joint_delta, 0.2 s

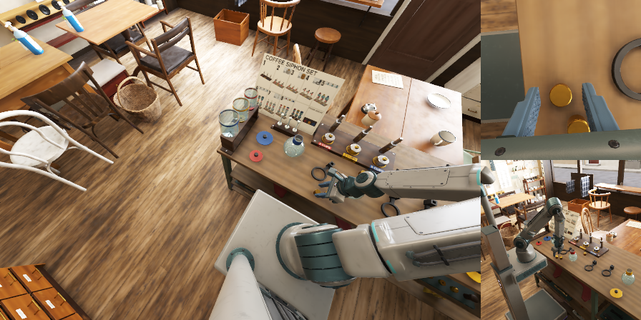R joints 50 42 33 143 -24 8 -89, 343 -22 804, 0 34 -94, 100 0 0, 44. Torso joints 530. Base. Camera -22 183 1521, 39 23 -89, 52 -86 0

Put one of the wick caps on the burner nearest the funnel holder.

R467528460494487468503500
